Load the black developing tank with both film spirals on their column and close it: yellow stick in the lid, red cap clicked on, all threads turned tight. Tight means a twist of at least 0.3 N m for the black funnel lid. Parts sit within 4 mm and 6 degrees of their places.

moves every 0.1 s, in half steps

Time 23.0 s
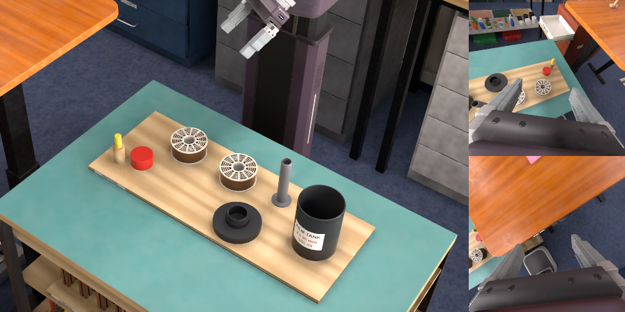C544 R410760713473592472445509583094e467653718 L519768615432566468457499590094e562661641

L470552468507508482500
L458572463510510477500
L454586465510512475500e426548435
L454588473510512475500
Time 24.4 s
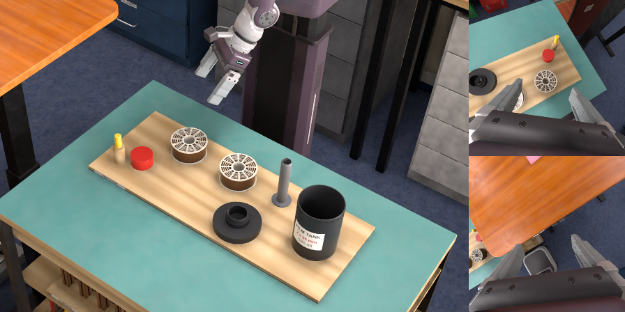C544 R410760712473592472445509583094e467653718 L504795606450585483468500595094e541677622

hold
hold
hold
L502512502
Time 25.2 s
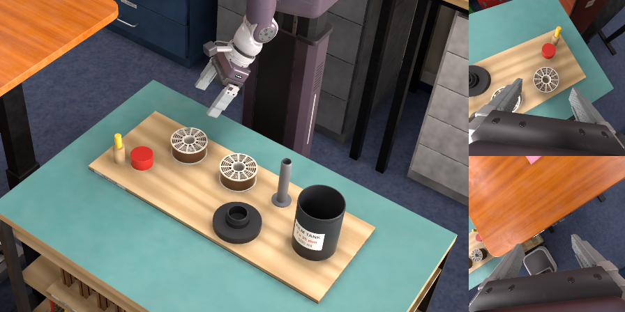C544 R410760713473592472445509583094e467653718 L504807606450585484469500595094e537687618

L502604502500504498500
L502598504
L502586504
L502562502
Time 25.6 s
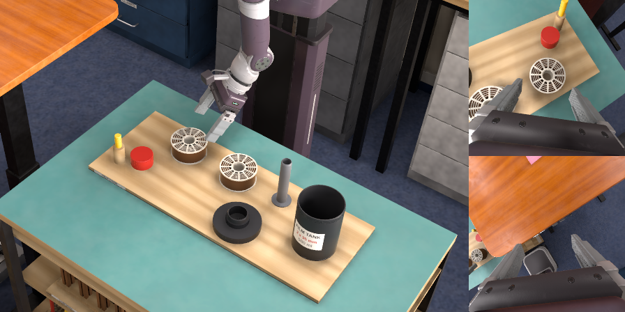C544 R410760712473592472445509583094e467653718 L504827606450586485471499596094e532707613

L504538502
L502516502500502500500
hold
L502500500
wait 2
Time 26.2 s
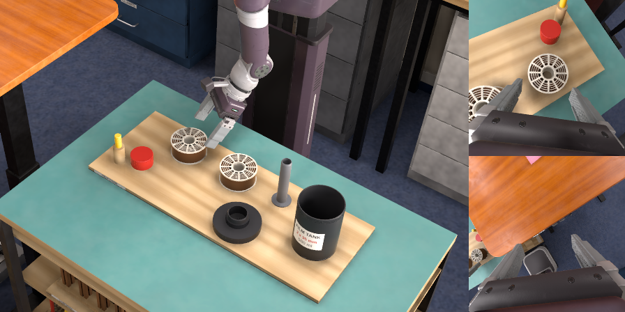C544 R410760712473592472445509583094e467653718 L504830607450586486472499596094e531712612

hold
L500502500
L498508500
L494516498
L490520495
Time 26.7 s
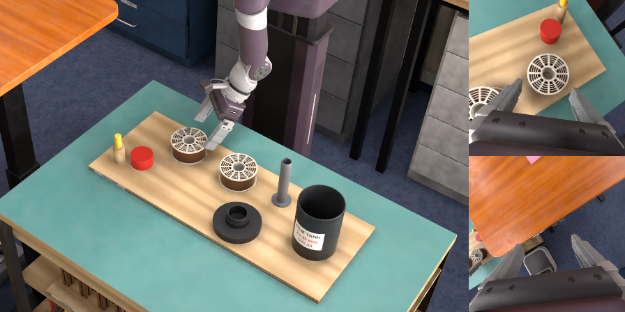C544 R410760713473592472445509583094e467653718 L503832606450586486472499596094e531714612

L486524495
L482522495
L478516494
L476508494
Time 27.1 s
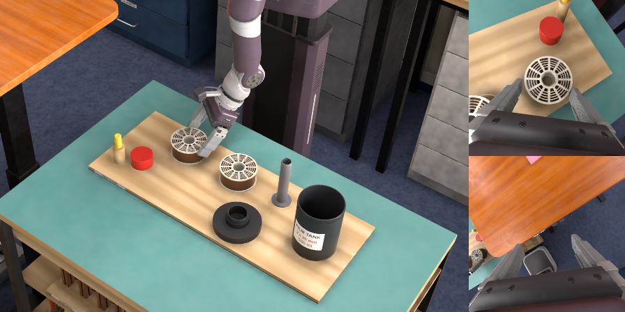C544 R410760712473592472445509583094e467653718 L499837605450586486472499596094e528719612

L478504494
L480500493
L488500495
L492500497
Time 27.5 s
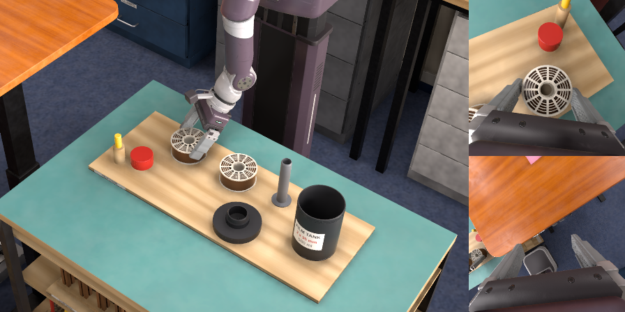C544 R410761712473592472445509583094e467653718 L495838604450586486472499596094e526720613

hold
L500498500
hold
L502498500498500500484
hold
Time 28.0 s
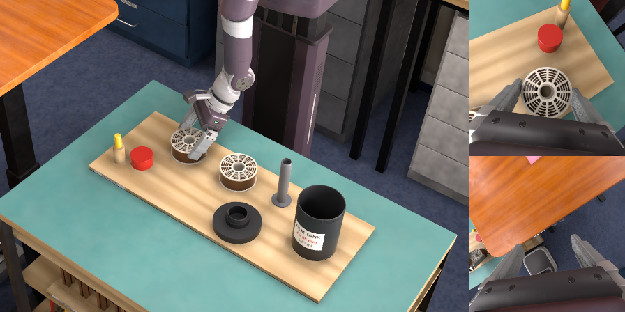C544 R410760712473592472445509583094e467653718 L494838604450586485472500596090e525720613

hold
hold
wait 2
L502490500
L504480500
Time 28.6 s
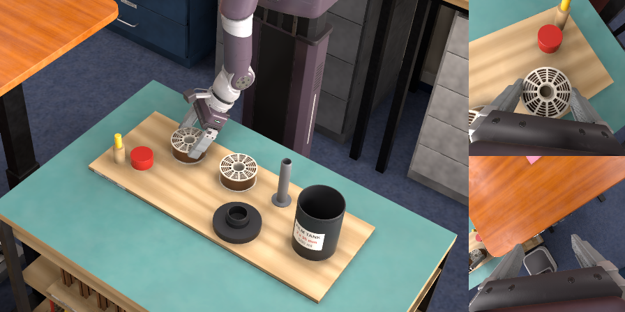C544 R410761712473592472445509583094e467653718 L494837603451586485472500596090e525719614

L508466497500498500500
L515452491500494500500
L527442482502488500500
L544438471502484500500
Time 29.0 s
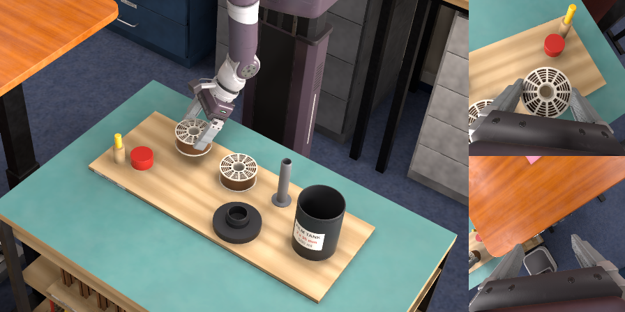C544 R409761712473592472445509583094e467653718 L498827601452586483466500594090e528710613

L561438458500478500500
L574442451500472500500
L580446447500470500500
L582446446500468500500
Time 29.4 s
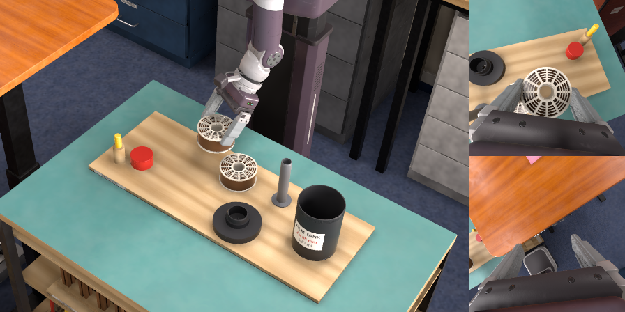C544 R410760712473592472445509583094e467653718 L513815591455585474449499586090e540698610

L582446446500468500500
L580448445500468498500
L582454444500468498500
Re500502500 L586462442500468498500e557464488
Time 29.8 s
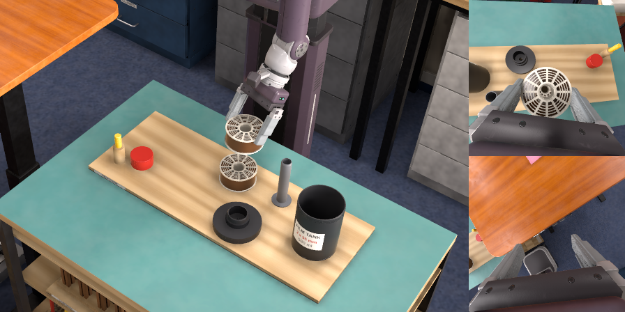C544 R410760712473592472445509583094e467653718 L530805580462586465431499573090e553688609

L588474442500466498500
L588484442498468498500
L582494448498470498500
L571498455500476498500
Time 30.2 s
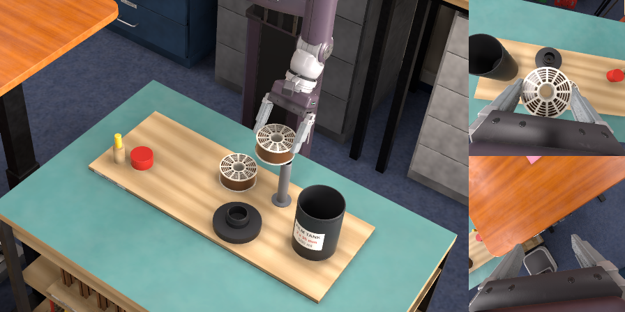C544 R410760712473592472445509583094e467653718 L547802569471586458417500556090e565685606

L552498468500482498500
L533498480498488500500
L517498489498494500500
hold
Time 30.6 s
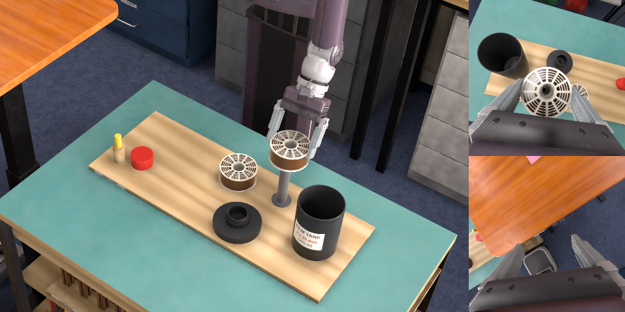C544 R410760712473592472445509583094e467653718 L553802565474586455414500551090e569685605

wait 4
L500500500
L498504500
L498508500
L498512502
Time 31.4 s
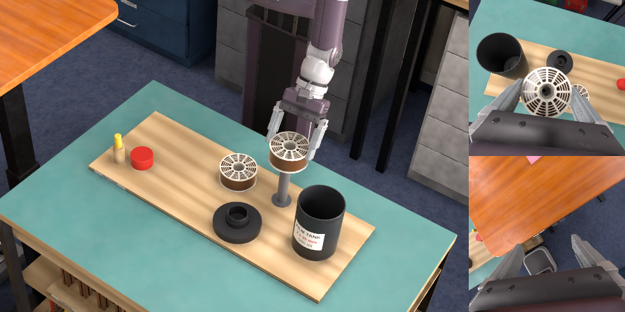C544 R410760712473592472445509583094e467653718 L552803565474586455414500551090e569686604

L500520502
L500528502
L500536502
L500548502
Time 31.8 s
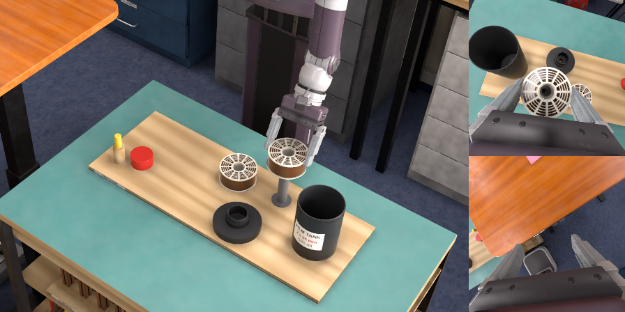C544 R410760712473592472445509583094e467653718 L552809565474586455414500551090e568691602

L502560502
L502570502
L502574502
L502574504
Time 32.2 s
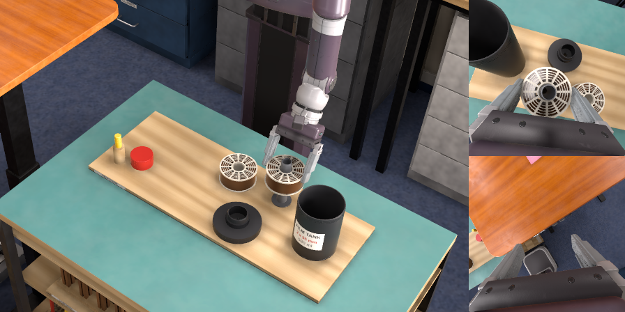C544 R410760712473592472445509583094e467653718 L552823565474586456414500551090e568705597

L502568502
L502556502
L502540502
L502524504
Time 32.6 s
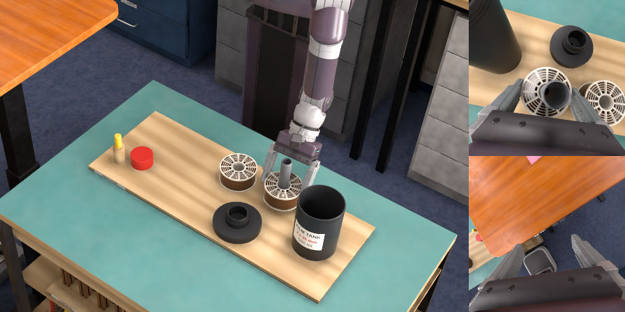C544 R410760712473592472445509583094e467653718 L552835565474586455414500551090e568717595

L502512504
hold
hold
hold
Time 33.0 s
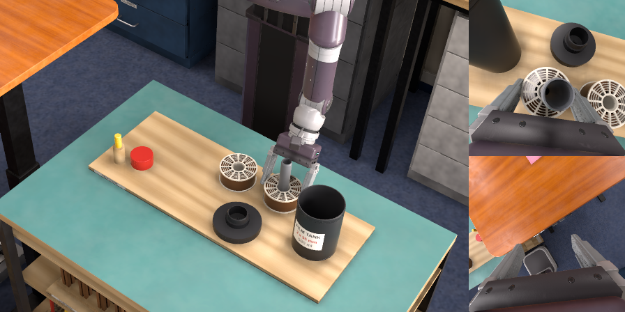C544 R410760712473592472445509583094e467653718 L552837565474585455414500551090e568719595

L500502502502500500510
hold
hold
L502498500
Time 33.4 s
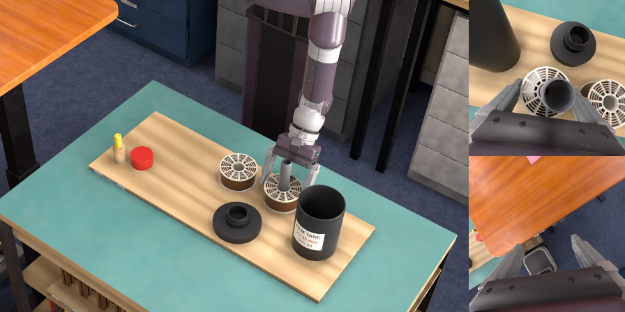C544 R410760712473592472445509583094e467653718 L552837565474586456414500551094e568719594

L502494502
L504490504
L507480511
L511466517
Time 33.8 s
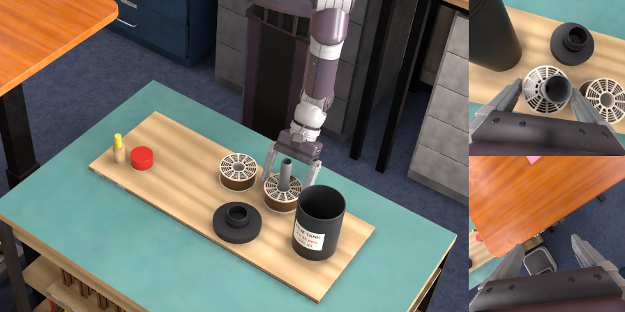C544 R410760712473592472445509583094e467653718 L553834567474586456414500551094e569717595

L512450525
L512436529500502500500
L504424532500504500500
L492418534502506498500
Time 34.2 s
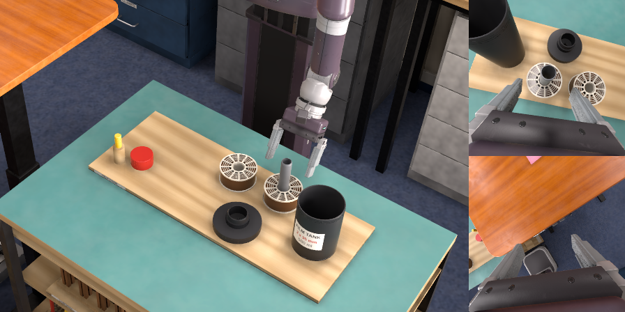C544 R410760712473592472445509583094e467653718 L554821573473586456415500552094e570705599

L474422534504512498500
L455434537504518498500
L443460540504522498500
L437494542504524498500e451488509
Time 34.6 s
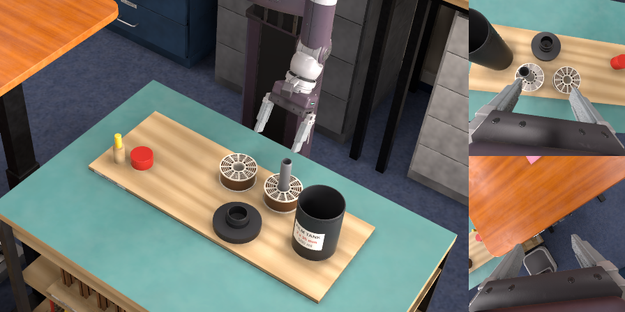C544 R410760713473592472445509583094e467653718 L545810581470588462422500562094e564691605

L441528540506524498500e448524492
L451558535506520498500
L462574527504516498500
L473578520502512498500
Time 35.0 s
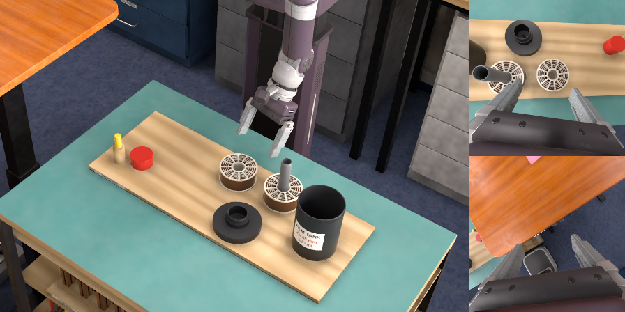C544 R410760712473592472445509583094e467653718 L535822587468589469430500572094e555700603

L483566515502508498500
L491546511
L495524508500502500500
L498508504500502500500
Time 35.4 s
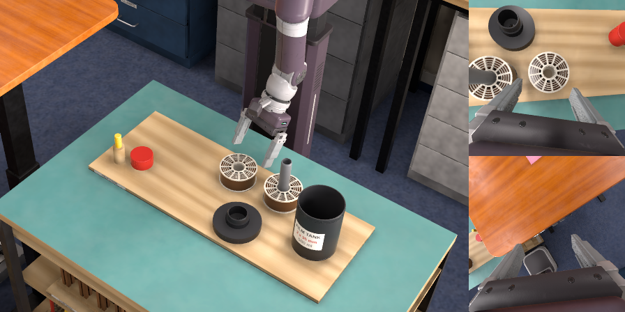C544 R410760712473592472445509583094e467653718 L533830588468590471432500574094e551710601

hold
hold
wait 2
L500504500
L498508498
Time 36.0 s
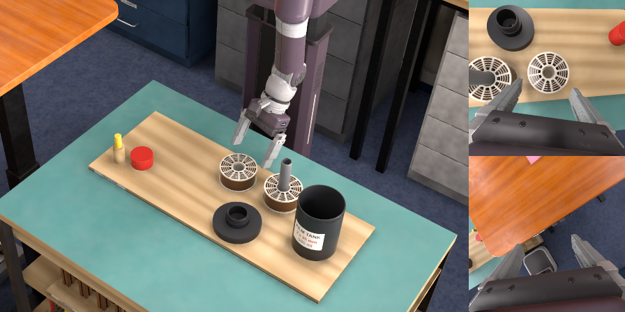C544 R410760712473592472445509583094e467653718 L532831588467590471433499574094e551710601

L496516496
L492520493
L489524489
L487522485
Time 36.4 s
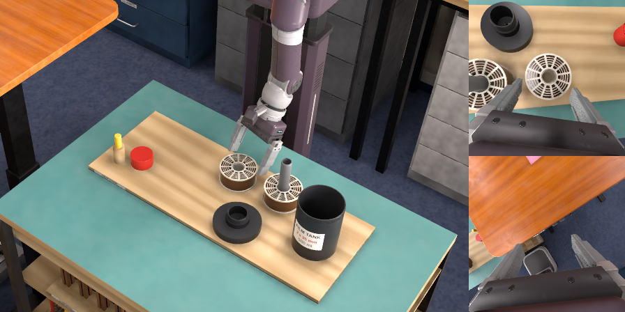C544 R410760712473592472445509583094e467653718 L530836586467590471433499574094e549714600

L485516485
L483508485
L481502485
L485502487
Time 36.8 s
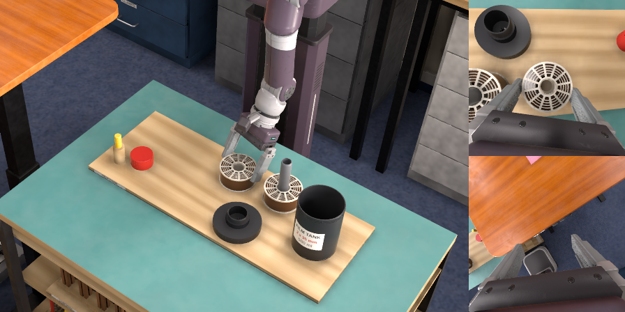C544 R410760712473592472445509583094e467653718 L526838583468590471433499574094e547717600

L491500491
L494500496
L498498498
hold
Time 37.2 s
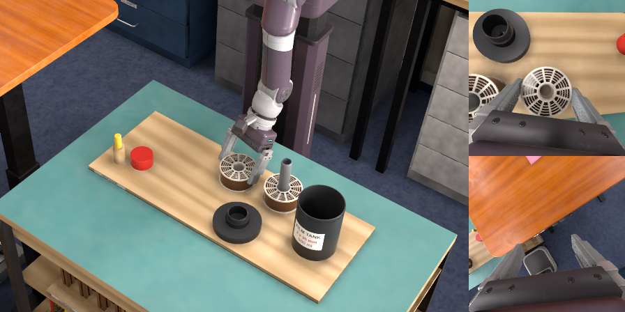C544 R410760712473592472445509583094e467653718 L525838582467590471433500574094e545717600

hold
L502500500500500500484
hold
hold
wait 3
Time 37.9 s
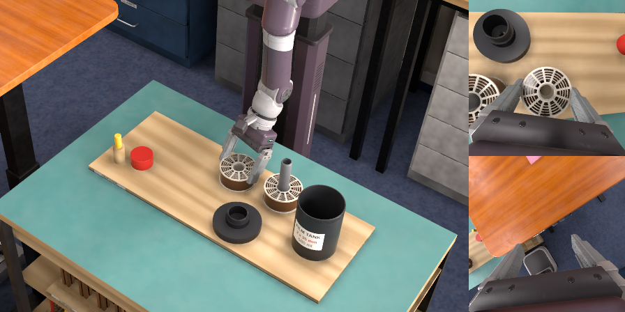C544 R410760712473592472445509583094e467653718 L525838582467590471433499574090e546717600

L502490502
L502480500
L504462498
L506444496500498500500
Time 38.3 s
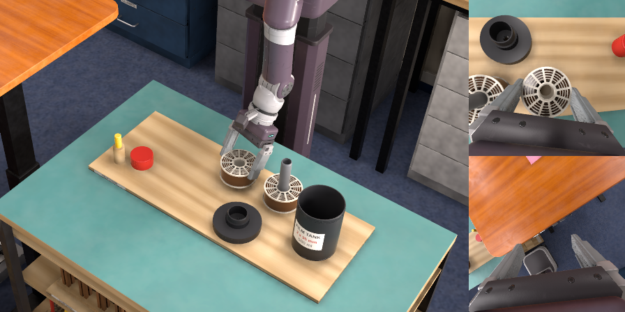C544 R410760712473592472445509583094e467653718 L526832581468590471433500574090e546713600

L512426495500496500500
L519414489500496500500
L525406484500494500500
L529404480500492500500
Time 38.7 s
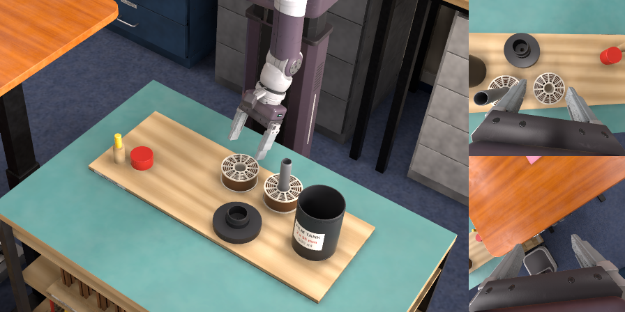C544 R410760712473592472445509583094e467653718 L530814579469590469430500571078e550697604

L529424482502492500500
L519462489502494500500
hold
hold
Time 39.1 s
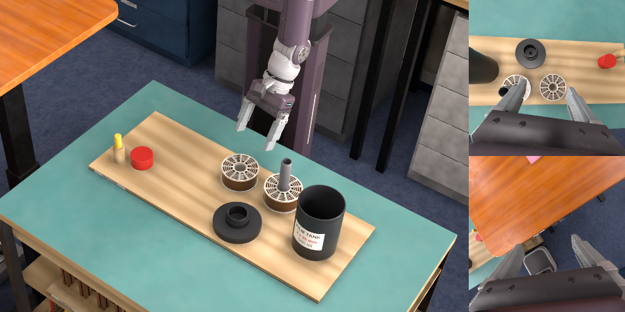C544 R410760712473592472445509583094e467653718 L533807577470590469427499569078e555687606

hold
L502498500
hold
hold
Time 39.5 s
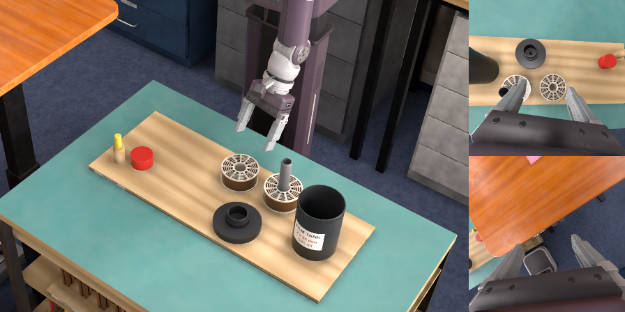C544 R410760712473592472445509583094e467653718 L533807577470590469427499569078e555687606

L502506504
L501518510500502500500
L503540520500506500500
L506562532500510500500
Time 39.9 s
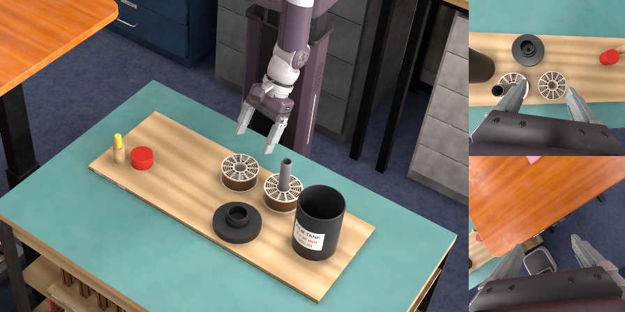C544 R410760712473592472445509583094e467653718 L533813580469590470429499571078e554691605

L507576537500512500500
L507580539500512500516
L508566535498510500500
L506546526498506502500
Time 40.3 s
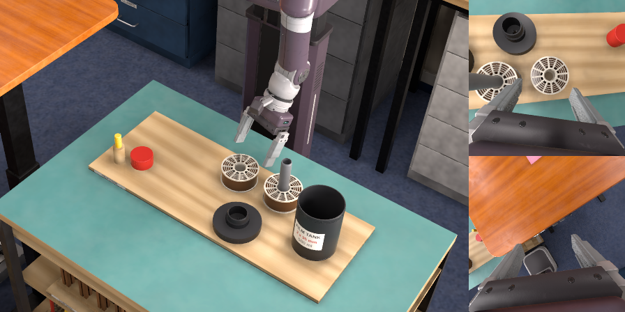C544 R410760712473592472445509583094e467653718 L534828587467590472435500576094e553706602

L503524514
L502508506500502500500
L502500502
hold
hold
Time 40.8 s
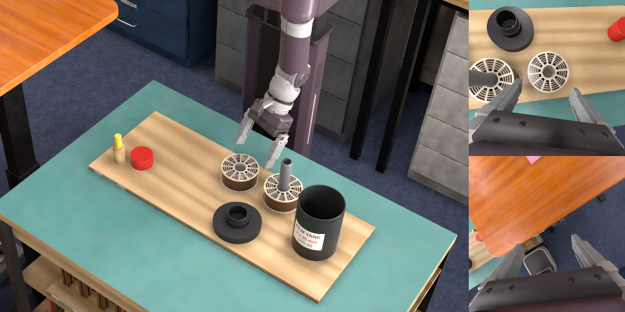C544 R410760712473592472445509583094e467653718 L534830588466590472436500577094e553710601

hold
L500502500
L498508498
L494516496
L492522493
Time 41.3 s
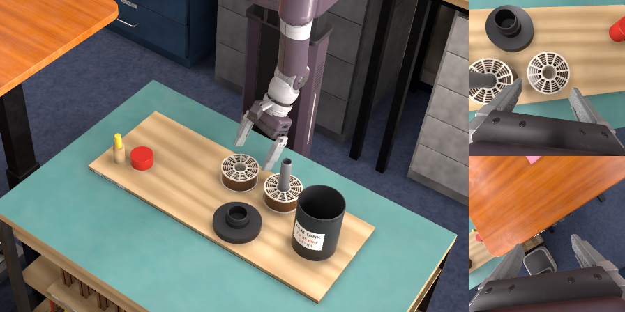C544 R410760712473592472445509583094e467653718 L533832588466590472436500577094e553712601

L489524489
L485522487
L483516487
L483508487
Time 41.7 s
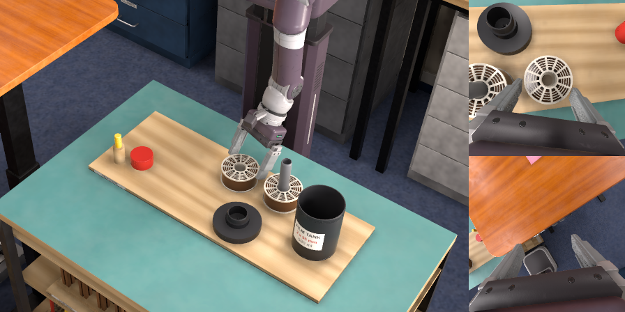C544 R410760712473592472445509583094e467653718 L530837585466590472436500577094e550716600

L483504485
L485502487
L489500491
L494498494
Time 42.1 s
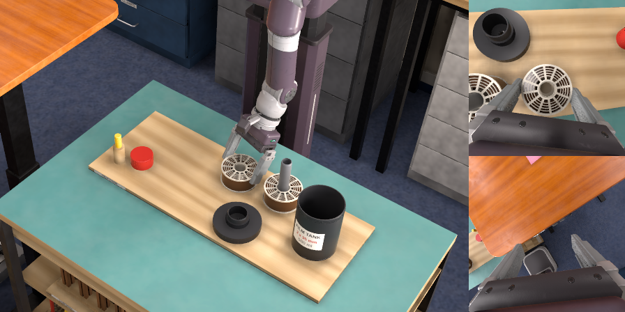C544 R410760712473592472445509583094e467653718 L527838582466590472436500577094e548717600

L498498498
hold
L502498500500500500484
L502498500
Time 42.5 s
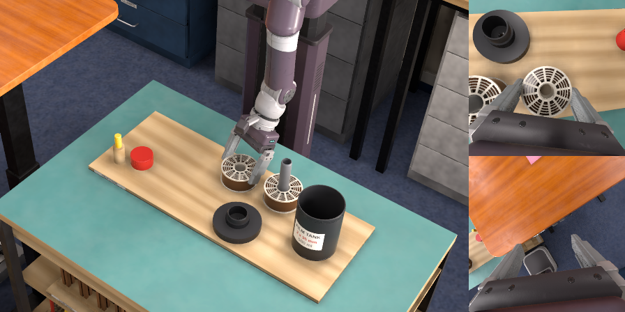C544 R410760712473592472445509583094e467653718 L526838582466590472436500577089e548717600

hold
hold
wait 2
L502490500
L502480500
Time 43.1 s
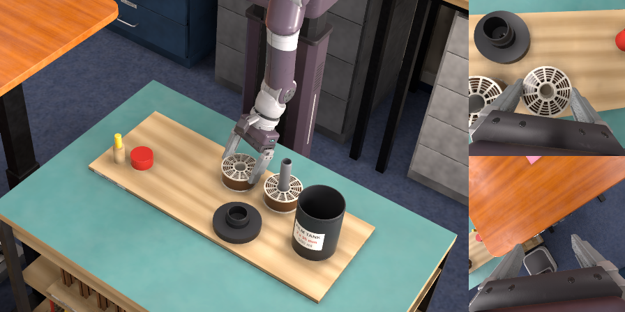C544 R410760712473592472445509583094e467653718 L526837581467590472436500577089e548717600

L504464500500498502500
L506446496
L513428493500496500500
L521416487500492500500
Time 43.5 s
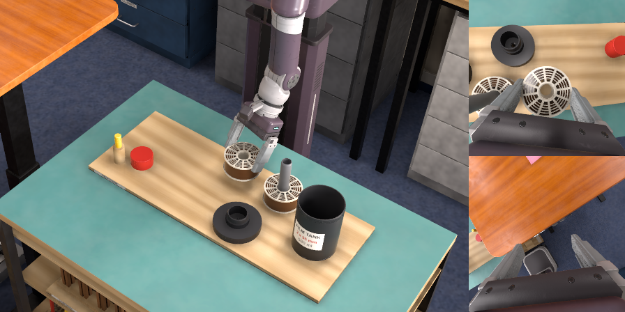C544 R410760712473592472445509583094e467653718 L528825581467590471434500575089e550706602

L529410482502488500500
L536408476502488500500
L540410475500486500500
L542418473500484500500
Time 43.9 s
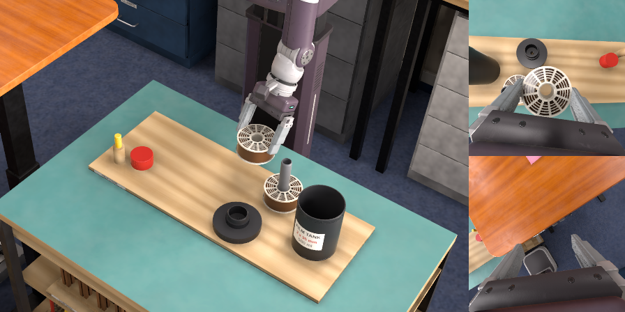C544 R410760712473592472445509583094e467653718 L535806576469590468427499569089e556689606

L550438467502482498500
L557462464502480498500
L561488462500480498500
L557506462498482500500
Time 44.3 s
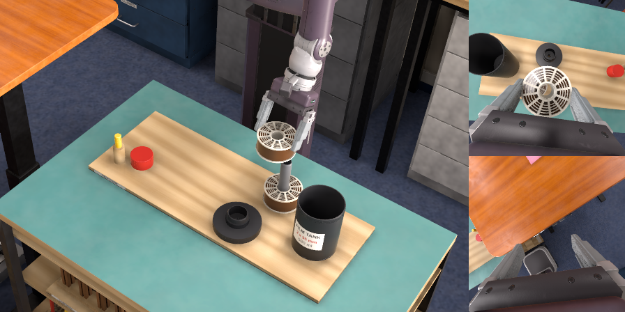C544 R410760712473592472445509583094e467653718 L547800569474590465419499558089e564681607

L546514469498484500500
L531512482500488498500
L517504491
L506500498
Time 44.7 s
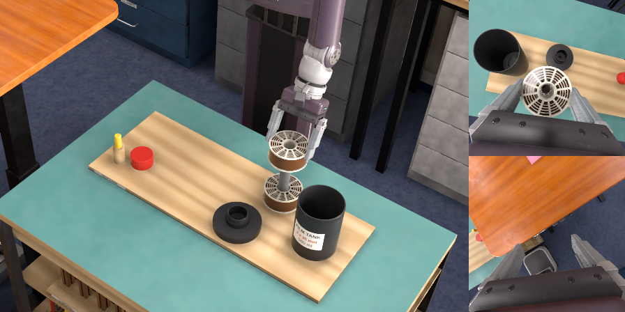C544 R410760712473592472445509583094e467653718 L552802565477590464415500553089e567683605

hold
hold
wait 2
L500500502
L500502502
